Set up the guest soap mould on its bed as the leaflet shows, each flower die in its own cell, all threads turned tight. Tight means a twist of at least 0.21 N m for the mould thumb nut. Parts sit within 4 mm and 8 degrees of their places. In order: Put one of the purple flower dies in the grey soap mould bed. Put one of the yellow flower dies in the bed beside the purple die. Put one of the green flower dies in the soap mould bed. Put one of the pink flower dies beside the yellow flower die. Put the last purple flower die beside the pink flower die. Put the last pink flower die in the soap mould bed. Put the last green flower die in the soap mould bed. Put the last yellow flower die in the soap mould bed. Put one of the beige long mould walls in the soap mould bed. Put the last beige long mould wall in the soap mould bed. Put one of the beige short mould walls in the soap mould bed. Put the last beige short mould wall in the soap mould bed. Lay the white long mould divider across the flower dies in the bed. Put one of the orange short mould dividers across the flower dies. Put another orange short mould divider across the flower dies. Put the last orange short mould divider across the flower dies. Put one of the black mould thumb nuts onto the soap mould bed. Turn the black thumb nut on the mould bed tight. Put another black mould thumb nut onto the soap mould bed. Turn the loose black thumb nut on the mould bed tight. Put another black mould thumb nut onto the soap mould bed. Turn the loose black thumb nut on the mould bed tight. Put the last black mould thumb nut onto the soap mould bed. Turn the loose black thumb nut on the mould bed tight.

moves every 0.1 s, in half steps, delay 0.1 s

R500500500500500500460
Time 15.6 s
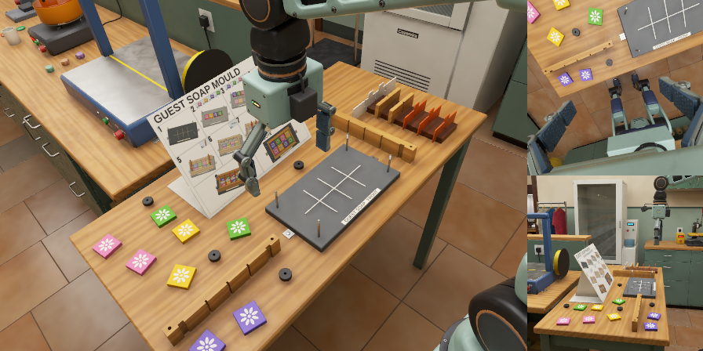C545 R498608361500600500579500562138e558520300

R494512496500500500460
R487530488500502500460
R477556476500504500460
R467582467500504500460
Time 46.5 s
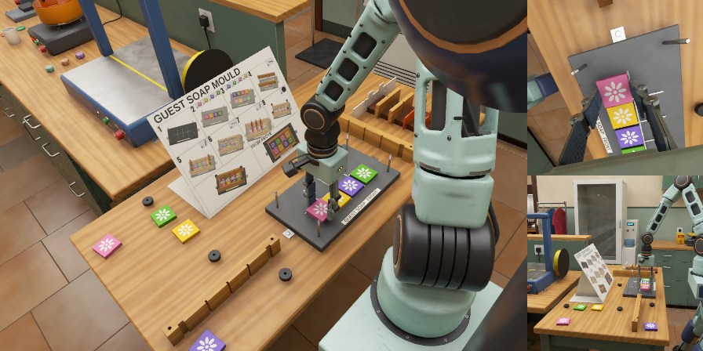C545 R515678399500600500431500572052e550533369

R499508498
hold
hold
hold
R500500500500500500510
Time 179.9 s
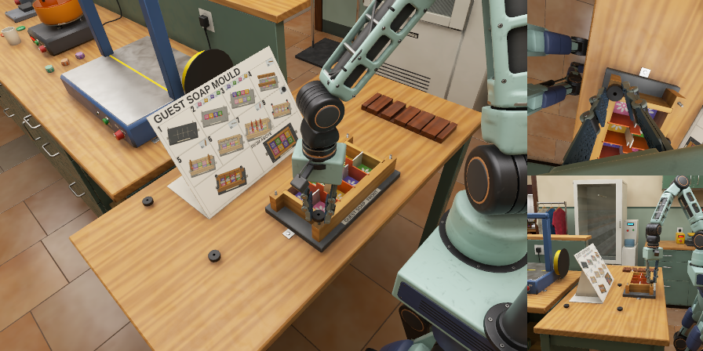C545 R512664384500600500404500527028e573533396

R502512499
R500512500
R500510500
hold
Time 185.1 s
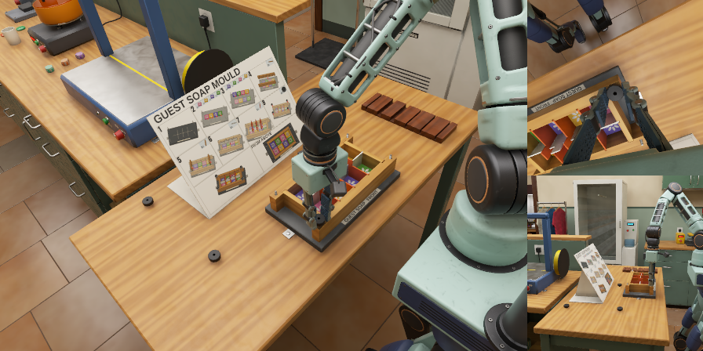C545 R512668384500600500412500453027e575541408

R502502499501620497500
R502502499499618498500
R502502499499616498500e478474450
R502502499499616498500
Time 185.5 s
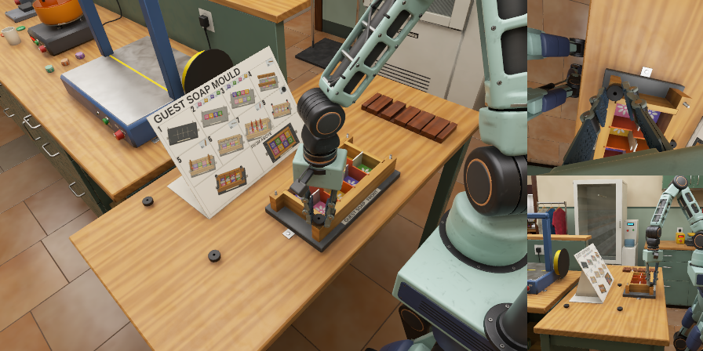C545 R512668384500600500409500541027e570533395

R502502499499616498500
R503502501499616498500
R503502501499620498500
R503504501499616496500e484494474
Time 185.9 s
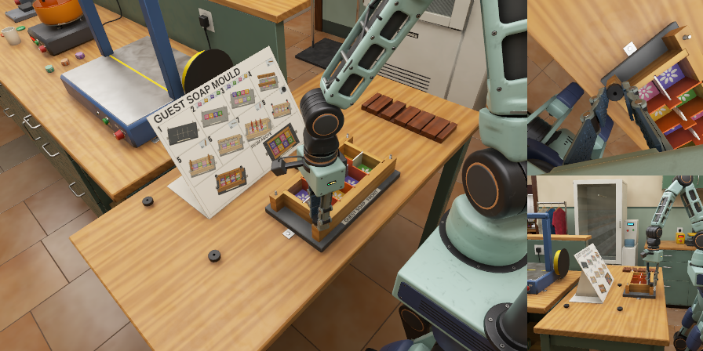C545 R512668384499600500465499594027e565528384

R503504501499618498500
R503504501499616498500
R503504503499616498500
R503504503499618498500
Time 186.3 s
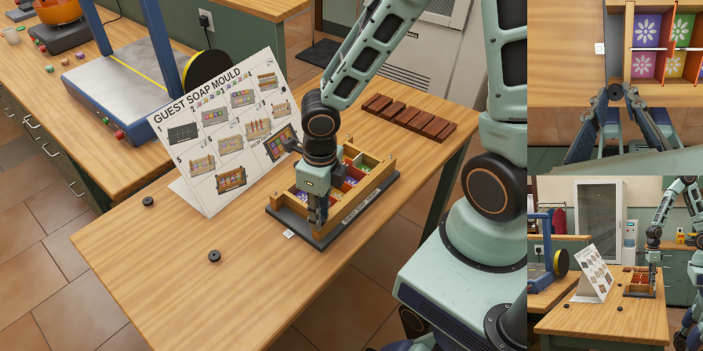C545 R512667383500600500560500580027e562526377

R503504503501616497500e488498485
R503504503501616497500
R506504504501620497500
R506504504501616497500
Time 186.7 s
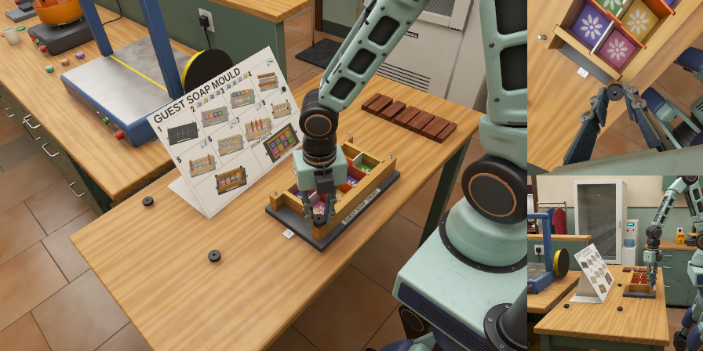C545 R512667383500600500600500502027e560525372

R506504504501610497500
R506504504501570497500
hold
hold
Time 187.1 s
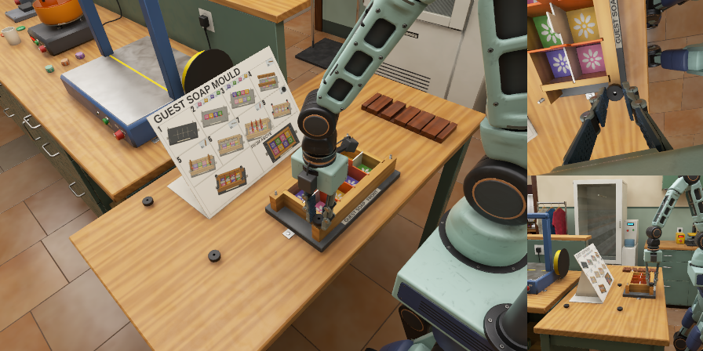C545 R511667383499600500577501437027e558525368

R506504504501500497500
hold
hold
R501500502500500500500
hold
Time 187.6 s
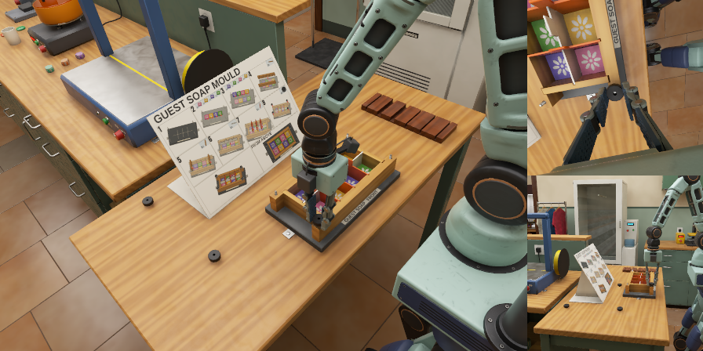C545 R511667383499600500574501433027e558525368

hold
hold
R500500500500500500500
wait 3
R500500500500490500511
R503502503501446497500
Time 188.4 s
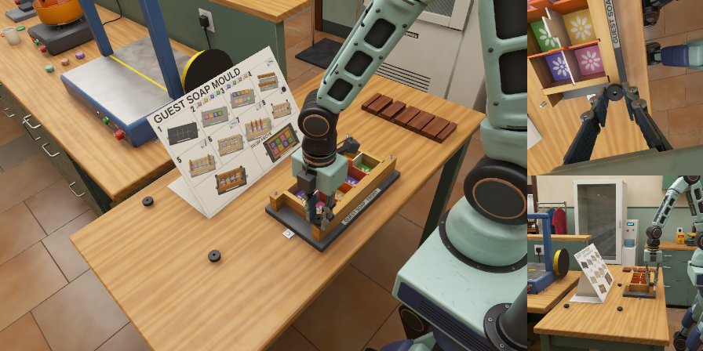C545 R511667383499600500574501432027e558525368

R506504504499402498500
R505502502499384498500
R502500499500382500500
R499500498498384501500
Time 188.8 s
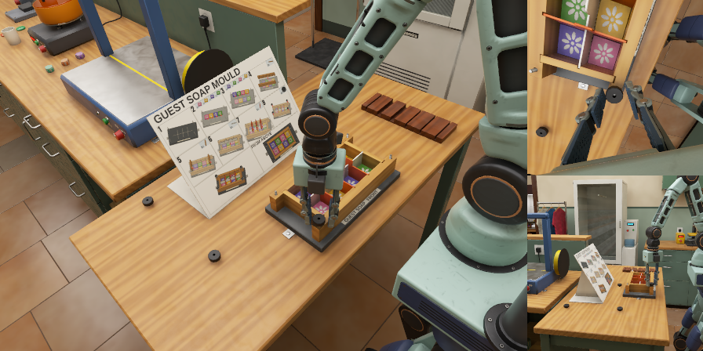C545 R512668384501600500599500488038e558525371

R500500500498382501500
R498500501500382500500
R500500500500384500500e513506530
R498500501498384501500
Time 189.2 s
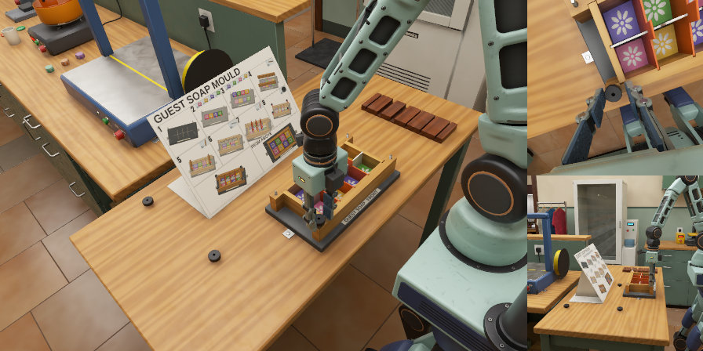C545 R512668384500600500572499570038e560526375

R500500500498384501500
R499500498500382500500
R499500498501382502500
R498500501501382502500
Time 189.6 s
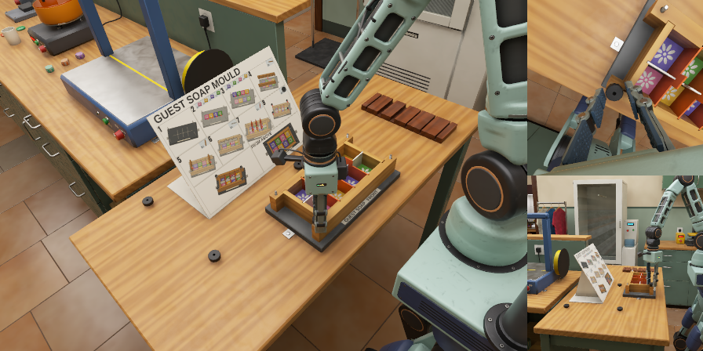C545 R512668384501600500491500600038e563528382

R501500502500382500500e519518548
R500500500500382500500
R500500500500386500500
R500500500500386500500
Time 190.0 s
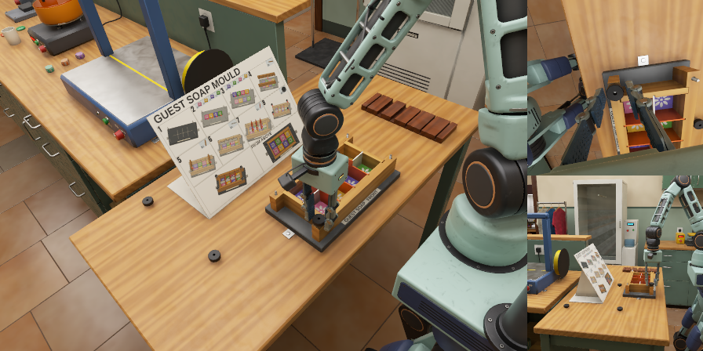C545 R512668384500600500416500554038e568531391

R498500501500384500500
R500500500501384502500e522538562
R500500500501382502500
R500500500500384500500
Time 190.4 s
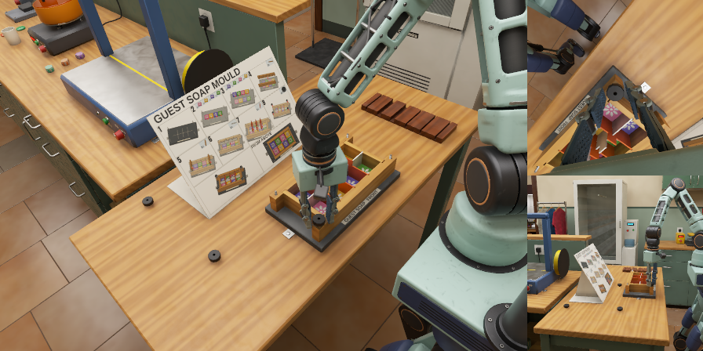C545 R512668384501600501402501479038e572538403

R500500500500402500485
R500500500500482500500
R499500498500572500500
R499500498500610500500
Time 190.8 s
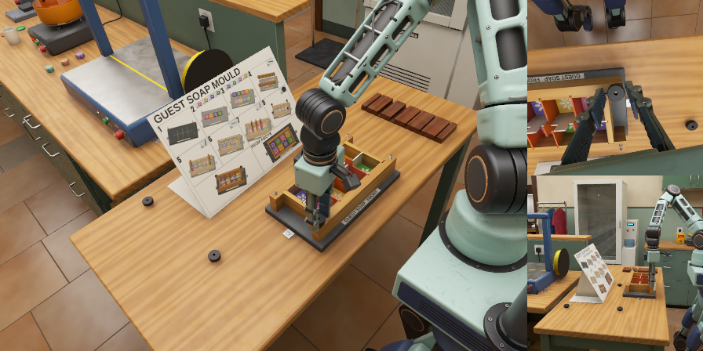C545 R512668384500600500442500418038e575544411

R500500500499618498500
R502502499497616499500
R503502501500616500500e483470447
R503502501500618500500
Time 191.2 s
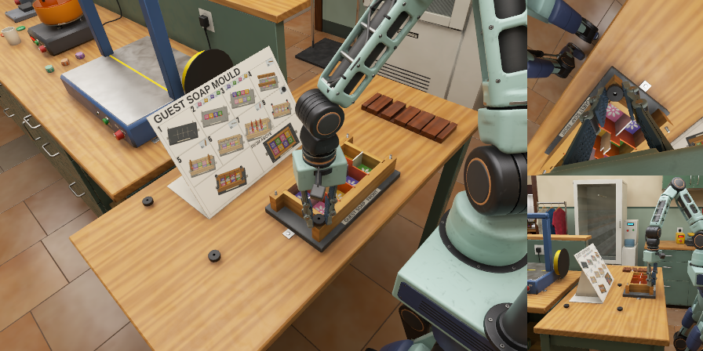C545 R512668384500600500400500497028e571535399

R503502501499616498500
R503502501499618498500
R503502501501620497500
R503502501501618497500
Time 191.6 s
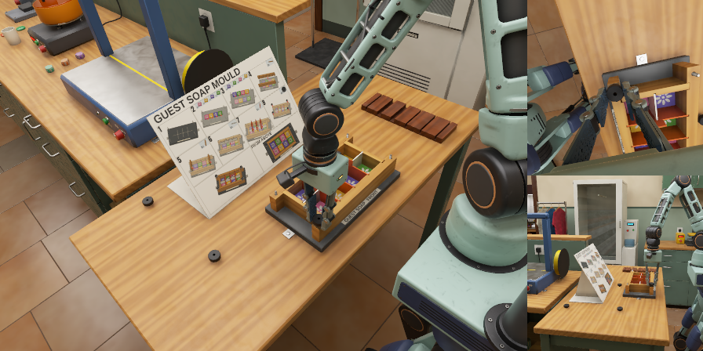C545 R512668384500600500427500568028e567530388

R503502501499618498500
R503502501499616498500e485494476
R503502501501618497500
R503504503499616498500
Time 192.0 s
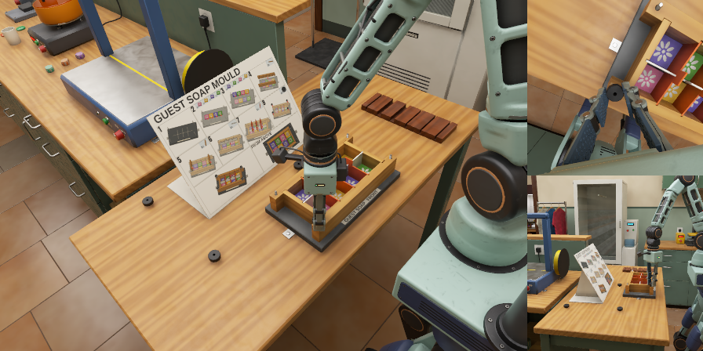C545 R512668383499600500509500600028e563527379

R503504503499618498500
R503504503501620497500
R505504502501618497500
R505504502501618497500e493500486
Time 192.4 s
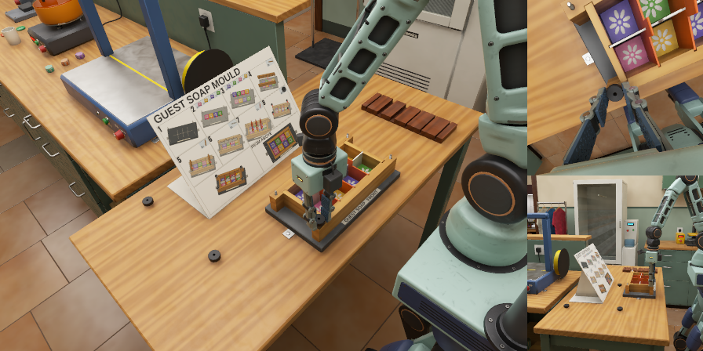C545 R512668383500600500589500546028e560526373

R505504502501616497500
R505504502501616497500
R505504502501600497510
R505504502502518499500
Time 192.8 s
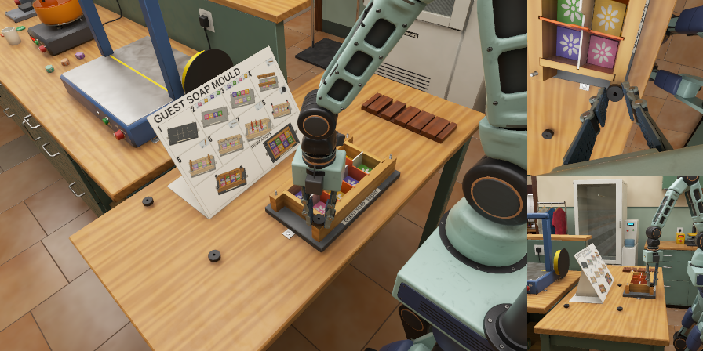C545 R512668383500600500591500459028e558525370

R504502501500428500500
R502500499500390500500
R500500500500382500500
R500500500500384500500
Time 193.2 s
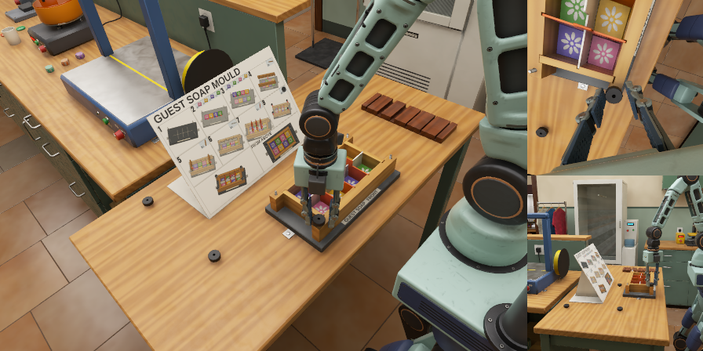C545 R512668384500600501599500487038e558525370

R500500500500380500500e509504531
R499500498499382498500
R498500501497382499500
R498500501498384501500
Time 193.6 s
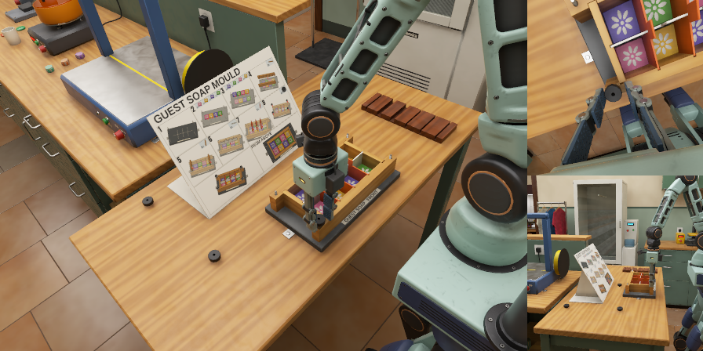C545 R512668384501600501572499570038e560526376

R500500500499382503500
R499500498500384500500
R500500500500384500500
R498500501501384502500e520514539
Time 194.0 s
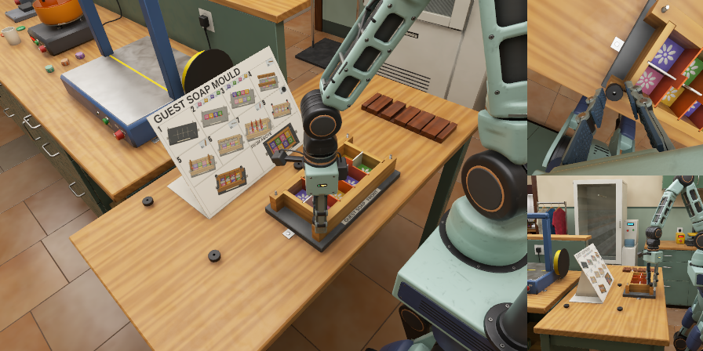C545 R512668384500600500501500600038e563528382

R500500500500382500500
R500500500500382500500
R500500500500382500500
R500500500500382500500
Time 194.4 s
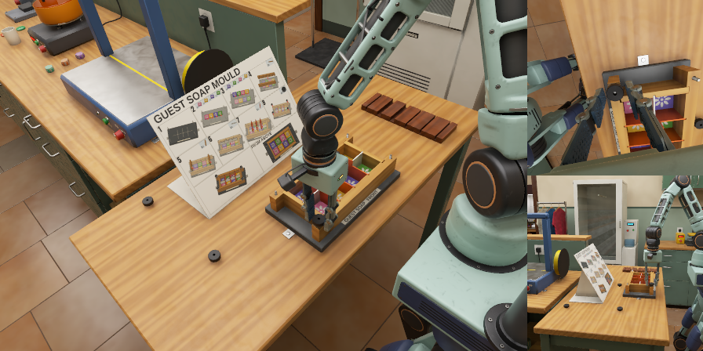C545 R512668384501600500416500555038e567531391

R500500500501382502500
R498500501499382503500e524538562
R500500500500386500500
R500500500500386500500
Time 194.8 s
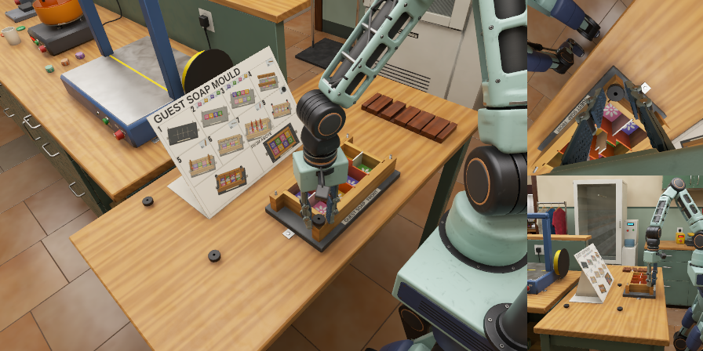C545 R512668384500600501402500478038e572538403

R499500498500392500500e518546551
R500500500501432502500
R500500500501476502500
hold
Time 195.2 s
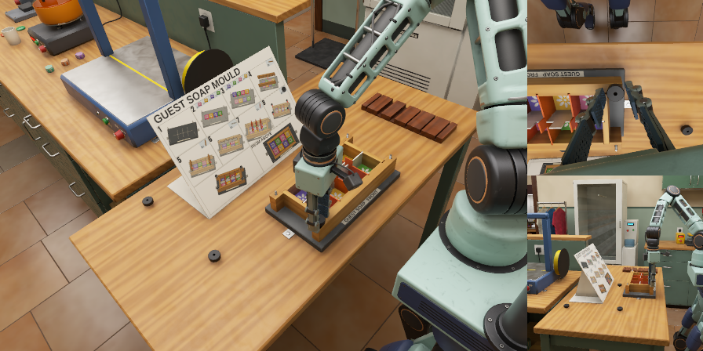C545 R512668384500600500451500413038e576546413

hold
R500500500499550498486
R500500500499600498500
R499500498500616500500
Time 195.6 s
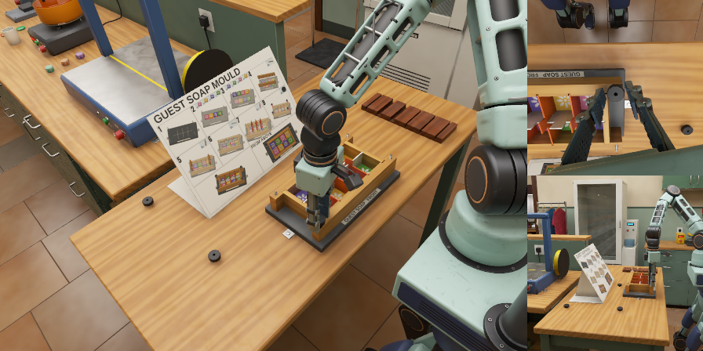C545 R512668384500600500440500420038e575545411

R500500500500618500500
R503500501499620498500e479464448
R503502501499616498500
R503502501499618498500
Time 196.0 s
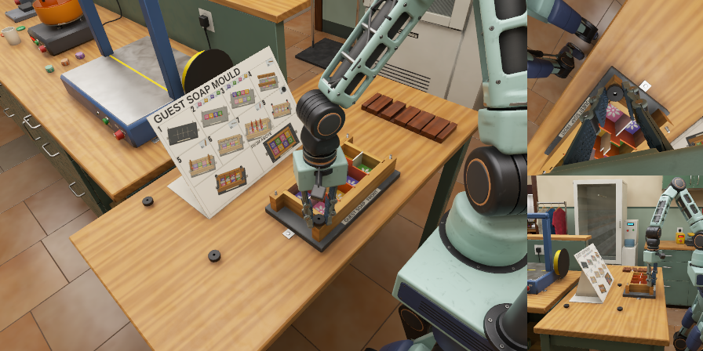C545 R512668384500600500400500497028e571535399

R503502501499618498500
R503502501501618497500
R503502501501616497500
R503502501499618498500e484488466
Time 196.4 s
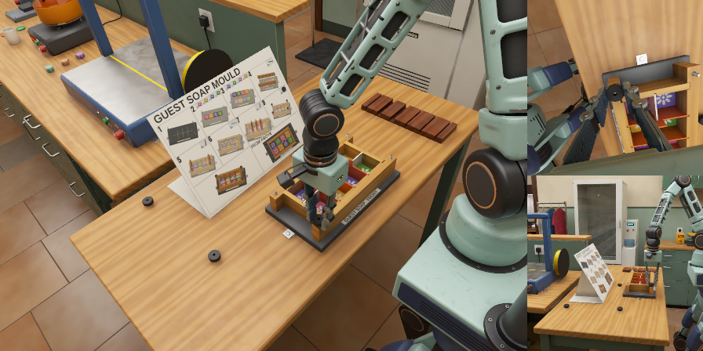C545 R512668384500600500435500576028e566529387

R503502501499618498500
R503502501499618498500
R503504501499618498500
R503504503499620498500
